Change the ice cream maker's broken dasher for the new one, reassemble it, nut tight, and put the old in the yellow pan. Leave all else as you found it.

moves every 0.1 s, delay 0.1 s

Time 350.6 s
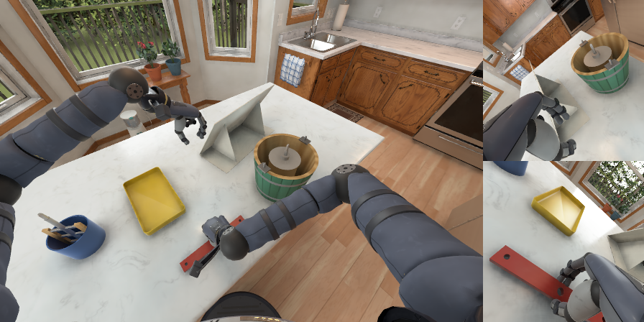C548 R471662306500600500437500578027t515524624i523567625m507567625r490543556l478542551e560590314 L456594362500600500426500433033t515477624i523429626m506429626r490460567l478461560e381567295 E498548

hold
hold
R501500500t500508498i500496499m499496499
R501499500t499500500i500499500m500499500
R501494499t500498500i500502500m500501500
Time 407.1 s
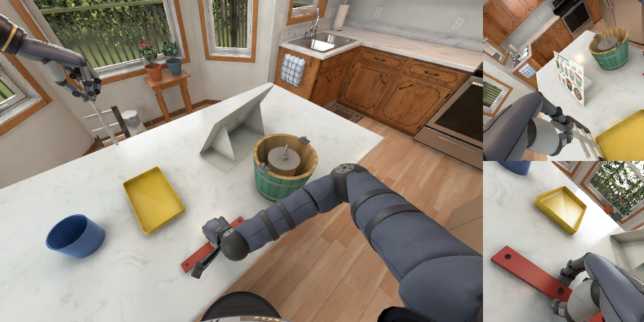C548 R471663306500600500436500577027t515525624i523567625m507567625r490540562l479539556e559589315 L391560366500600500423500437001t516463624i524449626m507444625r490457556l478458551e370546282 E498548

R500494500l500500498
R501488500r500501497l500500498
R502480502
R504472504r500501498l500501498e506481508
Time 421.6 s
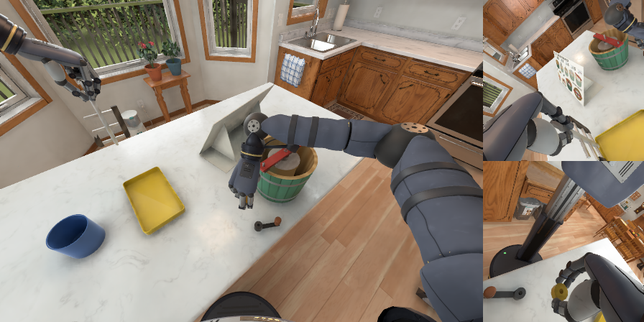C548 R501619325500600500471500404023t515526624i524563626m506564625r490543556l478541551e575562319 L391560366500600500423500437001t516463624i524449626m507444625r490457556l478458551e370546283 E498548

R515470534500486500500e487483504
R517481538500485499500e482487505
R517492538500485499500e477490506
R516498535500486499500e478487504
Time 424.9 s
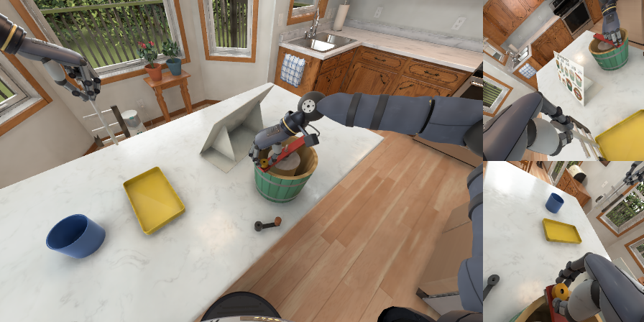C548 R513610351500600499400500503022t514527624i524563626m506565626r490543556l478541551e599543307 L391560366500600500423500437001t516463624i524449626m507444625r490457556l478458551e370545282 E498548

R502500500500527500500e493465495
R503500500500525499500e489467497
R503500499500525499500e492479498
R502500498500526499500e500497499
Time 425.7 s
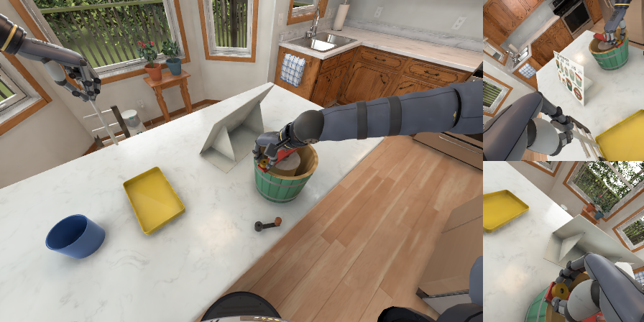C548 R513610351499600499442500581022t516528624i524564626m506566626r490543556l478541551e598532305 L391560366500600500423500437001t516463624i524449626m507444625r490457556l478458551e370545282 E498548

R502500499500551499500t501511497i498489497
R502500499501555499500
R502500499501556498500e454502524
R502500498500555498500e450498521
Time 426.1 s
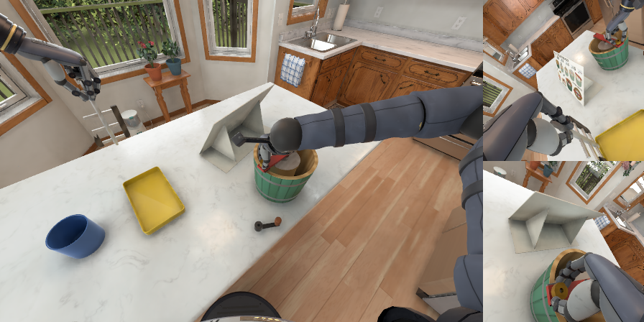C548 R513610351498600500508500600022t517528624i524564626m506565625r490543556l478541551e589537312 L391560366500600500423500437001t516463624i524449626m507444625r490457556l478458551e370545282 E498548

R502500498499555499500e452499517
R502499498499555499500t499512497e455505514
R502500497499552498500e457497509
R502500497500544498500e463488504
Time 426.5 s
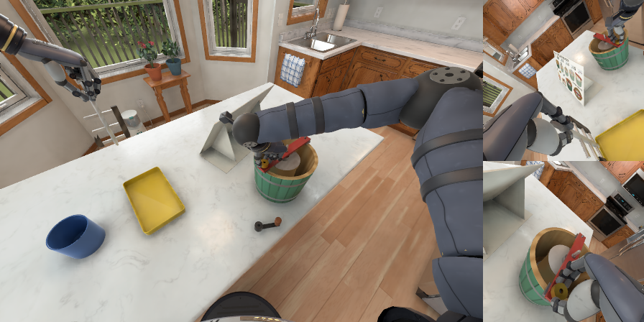C548 R513611352498600500578501562022t517527624i524564626m506564625r490543556l478541551e569538320 L391561366500600500423500437001t516463624i524449626m507444625r490457556l478458551e370546282 E498548

R501499497500533498500
R501499497499517499500
R501499497499505500500
Rt498514496i498491497
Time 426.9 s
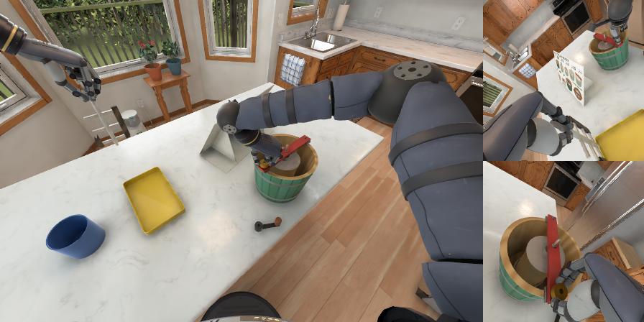C548 R514611352500600501598500518022t517526624i524563625m506564625r490543556l478541551e559536321 L391561366500600500423500437001t516463624i524449626m507444625r490457556l478458551e370546282 E498548

hold
Rt499509498i499494499m500496499
Rt500502500i500499500m500499500
R501499497500495499500t500499500i500501500m500501500e500496499
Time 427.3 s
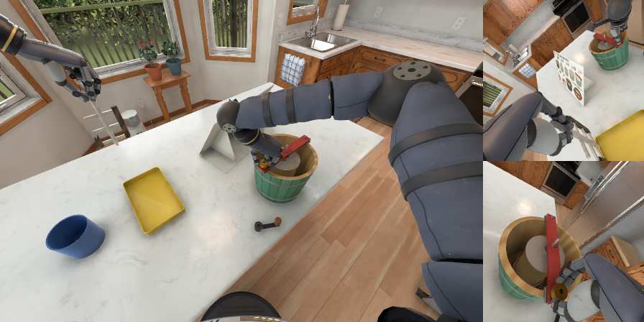C548 R513611351499600500598501517023t516526624i524563626m506564625r490543556l478541551e559536321 L391561366500600500423500437001t516463624i524449626m507444625r490457556l478458551e370546282 E498548

R501500498500482499500t500498500i500502500m500502500
R501500498500468500500t500497500i500503500m500504500
R501499499500456500500t500495500i500506500m500506500r500499501l500500501e524487493
R500499500500448500500t499497500i499507499m500505500r500498504
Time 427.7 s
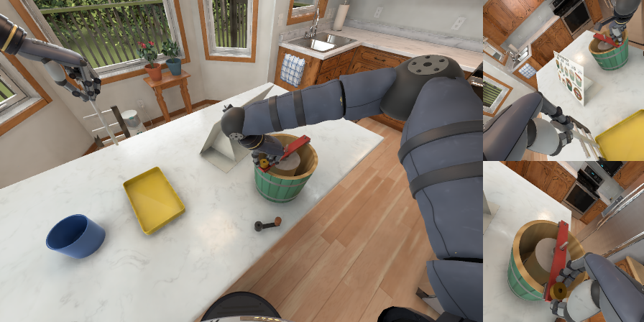C548 R514611351500600500591500541028t517523625i524566626m506566626r490543556l478541551e562534320 L391560366500600500423500437001t516463624i524449626m507444625r490457556l478458551e370546282 E498548

R500499500500445500500t499500500r500499503l501498505e538489487
R501499500500445500500t498501500i500502500r500499506l500499503
R501499499500445500500m500501500r500499505l501497504e546497481
R501500499500445500500i500499500r500500504l501498503
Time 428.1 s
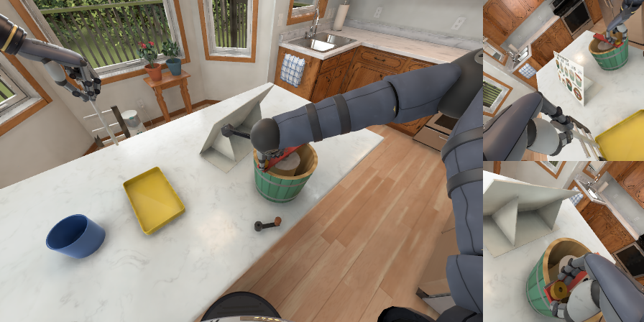C548 R513610351500600500535500594036t516521625i524573625m506571626r490541560l478540555e578530315 L391560366500600500423500437001t516463624i524449626m507444625r490457556l478458551e370546282 E498548

R501500500500446500500r500500502l501499503e541501478
R501500500500450501500r500500502e530496480
R500499501500460501500e516490486
R500499501500469501500l500501501 Lt501487496m498512494
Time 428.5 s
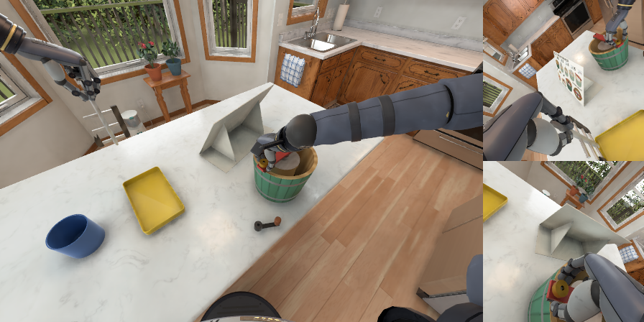C548 R513610351501600499451501587036t515521625i524572625m506572626r490541565l479538558e594528307 L391560366500600500423500437001t516463624i524449626m507444625r490457556l478458551e369545282 E498548

R500499501500474501500r500499501
R501499501500475501500
R501499502501475500500e509514499
R501500501501474500500
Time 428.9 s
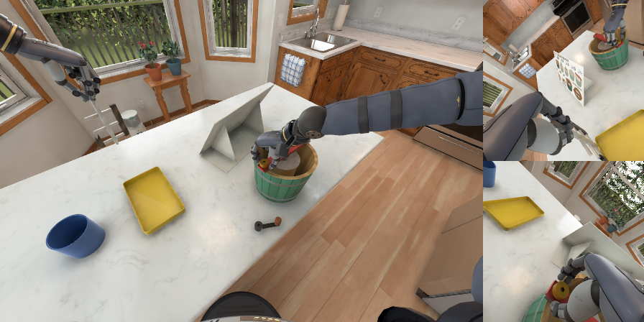C548 R514610351500600499421501561036t515521625i524572625m506572626r490540566l479539559e596526304 L391560366500600500423500437000t517462624i524449626m505446625r490457556l478458551e370545282 E498548

R501501500500473500500 Lt499487495
R501500501500473500500 Lt499488495i497508496m501506497
R500500500500469500500
R500500499500462500500e491528512
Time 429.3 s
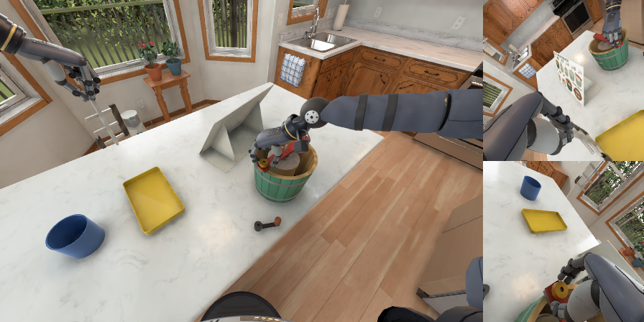C548 R513610351501600500405501531036t515521625i524572625m506572626r490540566l479539559e600538305 L391560366500600500423500437000t518462624i524449626m505446625r490457556l478458551e370545282 E498548

R500500499500456500500
R499500500500450500500e471519521 Li498506498
R499501501500446500500
R499500501500445500500e453510525
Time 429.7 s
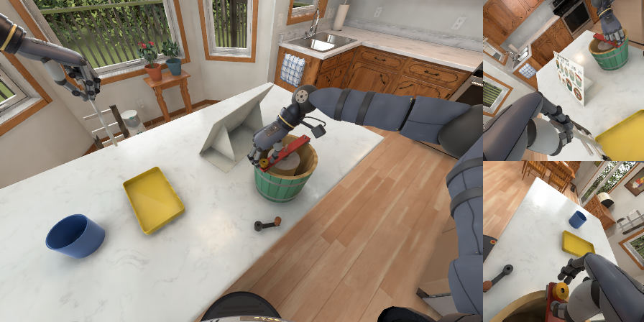C548 R513610351500600500409500459036t515521625i524572625m506572626r490540566l479539559e593548311 L391560366500600500423500437000t517462623i524449625m505444625r490457556l478458551e370545282 E498548

R499500500500445500500
R500500499500444499500e449501518
R500500499500446499500
R500499500501455499500
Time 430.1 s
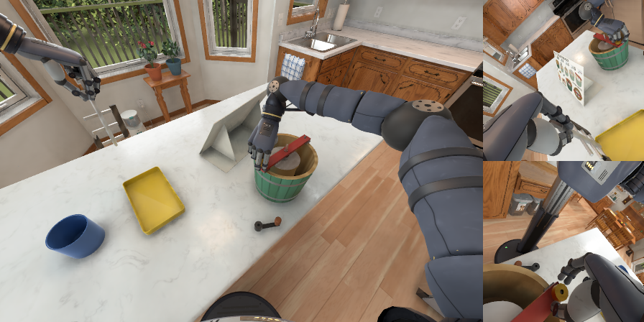C548 R513610351499600500468499405036t515521625i524572625m506572626r490540566l479539559e574552320 L391560366500600500423500437000t517462623i524449625m505444625r490457556l478458551e370545282 E498548

R501500500501466498500e473496505
R502500500501481498500
R501500500
hold
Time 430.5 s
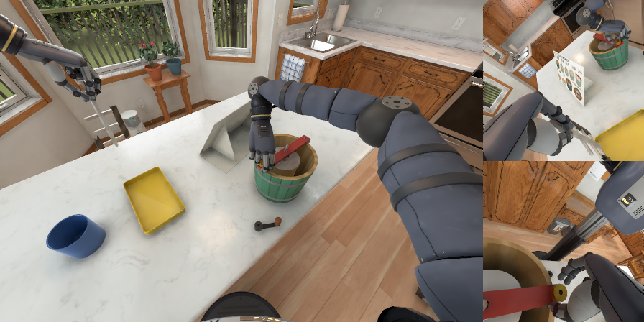C548 R514610351500600500509500400036t515521625i524572625m506572626r490540566l479539559e562551323 L391561366500600500423500437000t517462623i524449625m505444625r490457556l478458551e370546282 E498548

Lt501489496m500509496
R500500501t500506500i500496500m500494500
R499501502
R499501502i500496500m500494500
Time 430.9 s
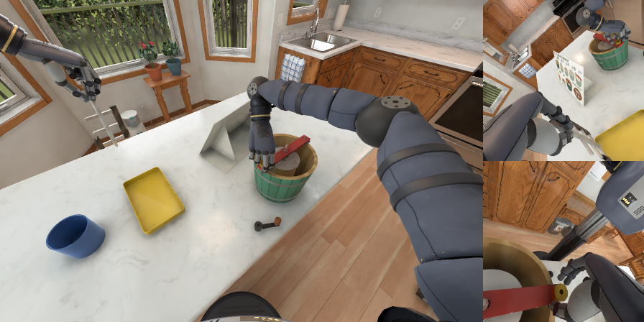C548 R513611352500600500509500400031t515524625i524570625m506569626r490540566l479539559e562551323 L391560366500600500423500437000t517462623i524449625m505445625r490457556l478458551e370546282 E498548

Rt500500499i500496500m500494500
R500500500500501500500i500496500m500499499
Rt500499500i500495500
R501500501500502500500t500501500i500500499m500497499
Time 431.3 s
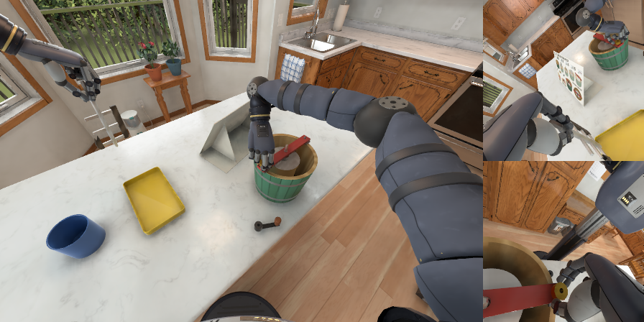C548 R513611352500600500508500400026t515525624i524566625m507566626r490540566l479539559e561551323 L391560366500600500423500437000t517462623i524449625m505445625r490457556l478458551e370546282 E498548

R500500501500504500500t500507499i499498499m500494499r500501499l500500499
R500500500500508500500t501512498i499495499m499492498r500500497l500500497
R500500500500518500500t501514497i499493499m499490497l501500497
R501500500500529500500t501512497r500500497e522500496 Le500500499
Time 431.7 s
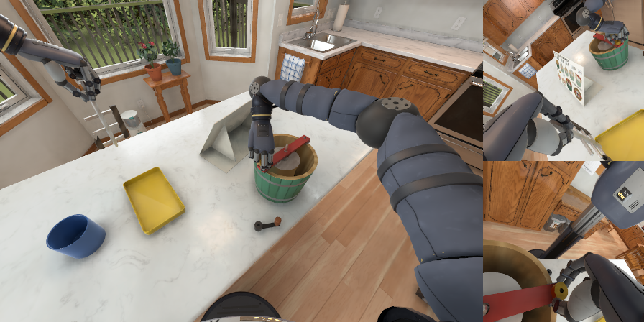C548 R513611352501600500498500400023t515527624i523565625m506566626r490540564l478539557e562552323 L391560366500600500423500437000t517462623i524449625m505445625r490457556l478458551e370546282 E498548

R501501500500541500500t501513497i499493498m500490497r500500497l501501498
R500501500501550500500r500500497l500500498e545499487
R501500501501555501500r500500497l500500498
R501500501500555501500t501514496r500500497l500500498e551494478
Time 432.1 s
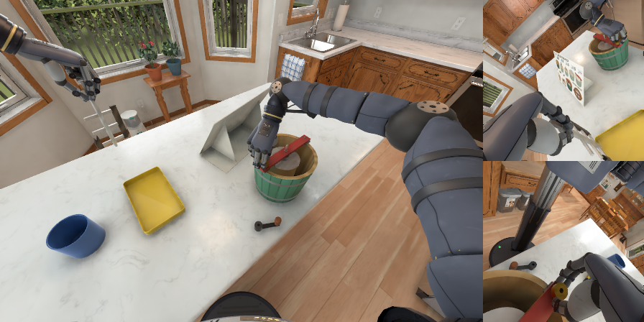C548 R513611352501600500439501421023t515527624i524565625m507565626r490540561l479540555e576552320 L391560366500600500423500437000t517462623i524449625m505445625r490457556l478458551e370545282 E498548

R501501501500555501500
R501500501500554501500r500501498l500501498e540484476
R501500501501549501500
R501500501501543500500
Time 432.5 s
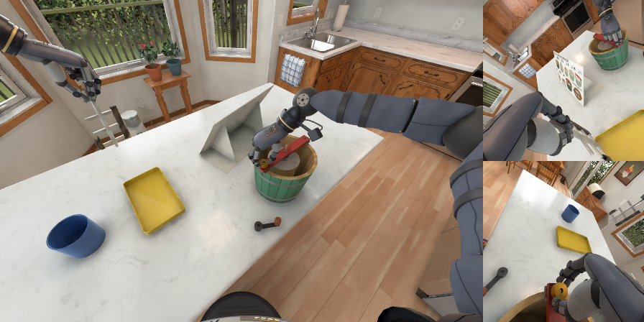C548 R513611352500600499401500489022t515528624i524565625m507565626r490540558l479540552e594548311 L391560366500600500423500437000t517462623i524449625m505445625r490457556l478458551e370545282 E498548

R501500501500538500500r499501499l500501499e507468489
R501500501500532500500
R501500500501527500500e491462495
R501500500501525500500r500501499
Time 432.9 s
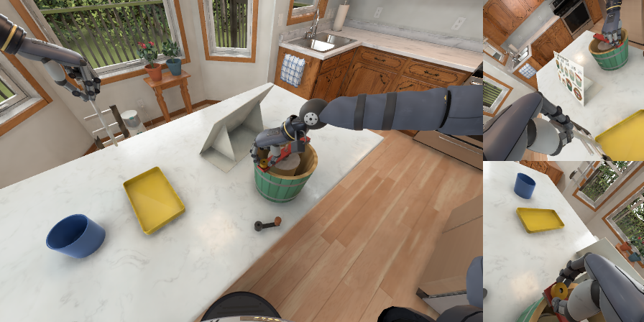C548 R513611352500600499407501536023t516527624i524565625m507565626r490541557l478541551e599535305 L391560366500600500423500437000t517462623i524449625m505445625r490457556l478458551e370545283 E498548

R501500500500525500500e492479498
R501500500499526500500e500500500
R501501500499527500500e505515503
R501500500500528500500e505522505
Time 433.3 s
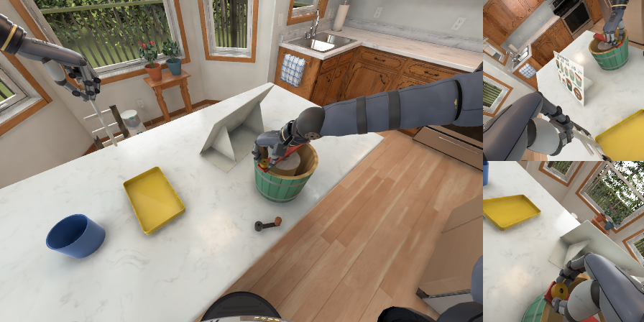C548 R513610352500600499430501571023t515527624i524564625m507565626r490542556l478542551e596526304 L391560366500600500423500437000t517462623i524449625m505445625r490457556l478458551e370545282 E498548

R501500500500531500500e503526507
R501500500500541500500
R501500500500550500500
R500500500500554499500 Li499506498m500510495
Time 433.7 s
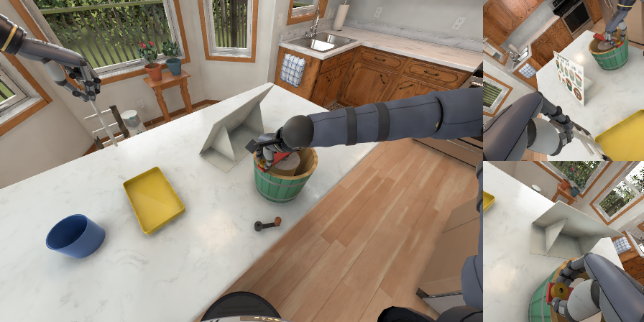C548 R513611352499600499477501597022t515527624i524565625m507565626r490542556l478542551e595536308 L391560366500600500423500437000t517462623i524449625m505445625r490457556l478458551e370545282 E498548

R500500500500555499500
R501500500500555499500e452499520
R501500500500555499500e453496516
R501500500500555499500
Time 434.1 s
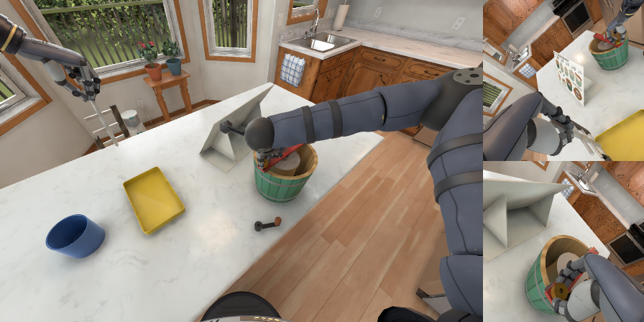C548 R513611352499600500554500584022t515527624i524564625m507565626r490542556l478542551e578537317 L391560366500600500423500437000t518462624i525450626m506445625r490457556l478458551e370545282 E498548

R501500500500553500500e461502509
R501500500500545500500e468497505
R500499500500534500500
R500499500499518500500
